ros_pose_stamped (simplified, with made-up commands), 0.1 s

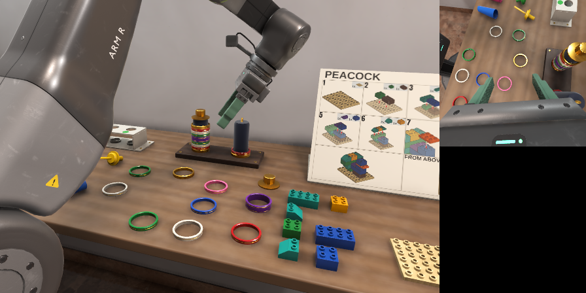R 587 -76 166, -14 56 -81, 97 25 0, 76. Base. Camera -57 -248 344, 90 25 -35, 28 -96 2
pose: {position: {x: 0.5867, y: -0.0760, z: 0.1662}, orientation: {x: -0.585, y: -0.752, z: -0.187, w: 0.240}}
gripper: {position: 0.0761}
base: {forward: 0.0000, left: 0.0000, turn_left: 0.000}

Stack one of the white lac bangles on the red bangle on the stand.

pose: {position: {x: 0.5363, y: -0.0745, z: 0.1445}, orientation: {x: -0.529, y: -0.792, z: -0.166, w: 0.256}}
base: {forward: -0.0002, left: -0.0001, turn_left: 0.000}
